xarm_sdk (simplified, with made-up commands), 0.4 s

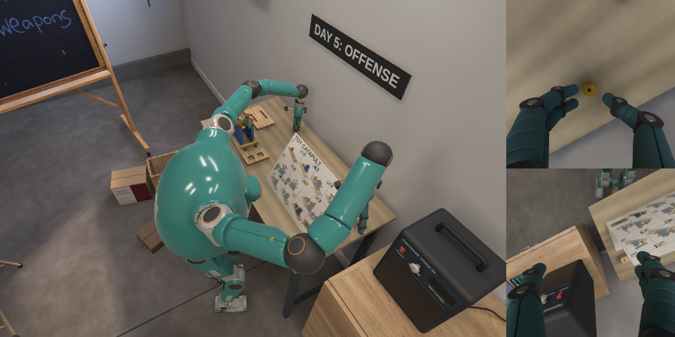R 453 -239 430, 0 0 -100, 0 100 0, 126, tips 0 -75 146, 12 74 147, -12 74 147. L 476 601 44, -1 -1 -100, 29 96 -1, 34, tips 0 26 145, 12 -25 147, -12 -25 147. Base. Camera 105 -731 1204, 6 66 -75, 100 -9 -1
right.set_servo_cartesian([453.1, -239.3, 429.5, 179.8, -0.2, -180.0])
right.set_gripper_position(850)
right.move_thumb(0.0, -74.9, 145.6)
right.move_index(11.5, 73.7, 146.7)
right.move_middle(-11.5, 73.7, 146.7)
left.set_servo_cartesian([475.8, 600.7, 44.4, -179.6, -0.3, 163.4])
left.set_gripper_position(231)
left.move_thumb(0.0, 26.1, 145.2)
left.move_index(11.5, -25.3, 146.7)
left.move_middle(-11.5, -25.3, 146.6)
base.move(0.0, 0.0, 0.0)

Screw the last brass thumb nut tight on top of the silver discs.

right.set_servo_cartesian([453.2, -239.2, 429.4, 179.8, -0.2, -180.0])
right.move_index(11.5, 73.6, 146.8)
right.move_middle(-11.5, 73.6, 146.8)
left.set_servo_cartesian([475.9, 601.0, 20.2, -179.6, -0.3, 163.4])
left.set_gripper_position(160)
left.move_thumb(0.0, 24.8, 146.2)
left.move_index(11.5, -23.1, 147.1)
left.move_middle(-11.5, -23.7, 146.9)
